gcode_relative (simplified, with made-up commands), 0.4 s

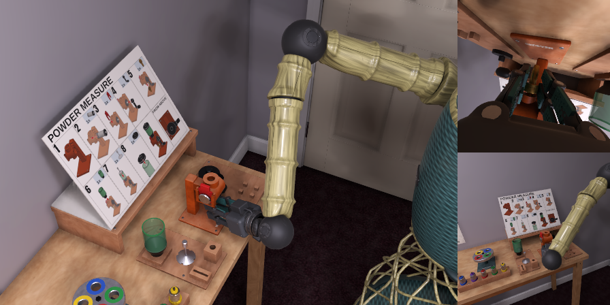R 712 163 60, 79 -47 -38, 51 86 1, 25. Base. Camera 414 1183 1320, 18 -69 -70, -97 -25 0

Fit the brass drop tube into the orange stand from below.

G91 G1 X-2.1 Y-5.1 Z2.0 A0.0 B-0.2 C15.9 S10.7
